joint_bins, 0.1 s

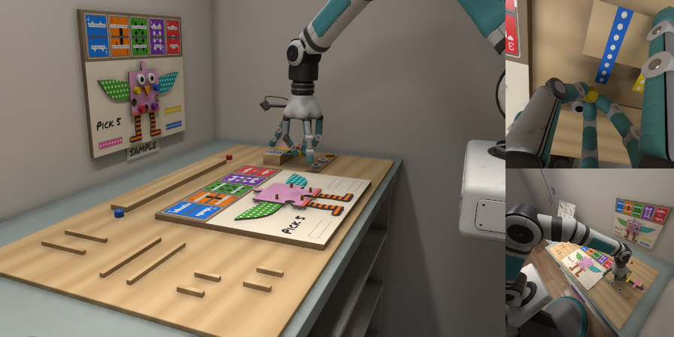R joints 29 35 94 0 51 101, 562 -280 53, 0 0 -100, -64 -77 0, 12, tips 0 -16 147, 100 -33 140, 8 12 148, -7 9 146, -90 -29 144. Torso joints 642. Base. Camera 174 867 336, 40 -88 -27, -91 -42 0

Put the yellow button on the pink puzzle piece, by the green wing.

125 124 132 128 128 127 0 128 126 129 128 128 128 130 129 129 127 130 129 126 128 128 128 128 128 128
